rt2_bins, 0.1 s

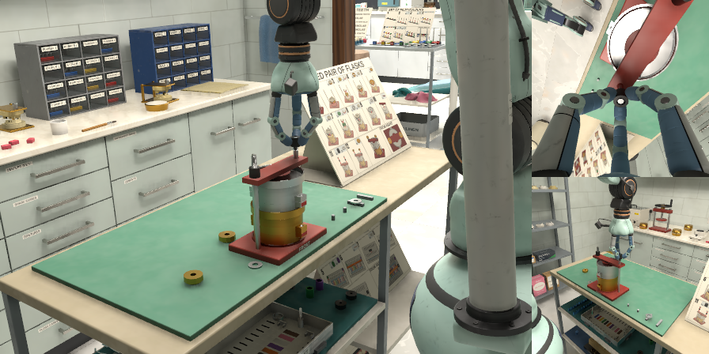R 370 -56 207, 0 1 -100, 100 0 0, 14, tips 0 -14 146, 13 8 146, -13 8 146. Base. Camera -246 839 499, 58 -75 -32, -80 -60 -4

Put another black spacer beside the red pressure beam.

0 128 128 126 128 128 128 255 128 128 128 128 128 128 128 128 128 128 128 128
